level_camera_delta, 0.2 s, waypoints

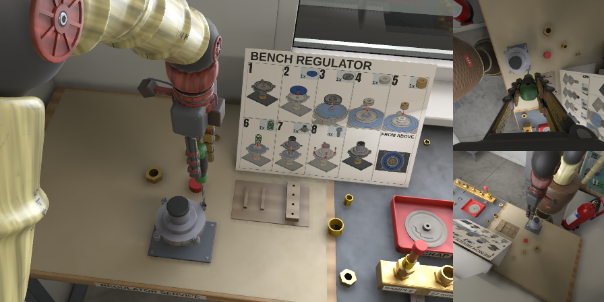R -48 698 521, 0 100 1, 27 -1 96, 30. Camera 950, 0 79 61, 100 -1 0

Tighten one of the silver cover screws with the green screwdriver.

R499499502500563501491
